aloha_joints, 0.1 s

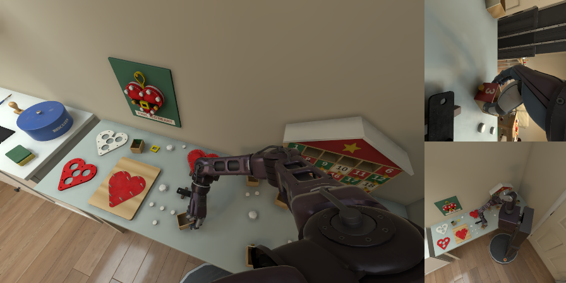R joints 42 31 -84 70 -71 70 17, 342 -57 813, 7 57 -82, -99 13 0, 41, tips 13 13 104, 19 66 105, 6 66 105, -8 34 51, -18 33 46. Torso joints 807. Base. Head -26 52. Camera 119 -35 1521, 56 -27 -79, -44 -90 0
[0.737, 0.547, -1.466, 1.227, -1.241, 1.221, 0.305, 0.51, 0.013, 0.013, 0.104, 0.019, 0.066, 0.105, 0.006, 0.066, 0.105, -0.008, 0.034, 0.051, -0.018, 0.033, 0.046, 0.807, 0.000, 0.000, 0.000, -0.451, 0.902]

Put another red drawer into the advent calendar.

[0.742, 0.564, -1.466, 1.259, -1.242, 1.220, 0.323, 0.33, 0.014, 0.032, 0.101, 0.019, 0.057, 0.104, 0.005, 0.057, 0.103, -0.008, 0.034, 0.049, -0.018, 0.033, 0.044, 0.807, 0.000, 0.000, 0.000, -0.449, 0.901]
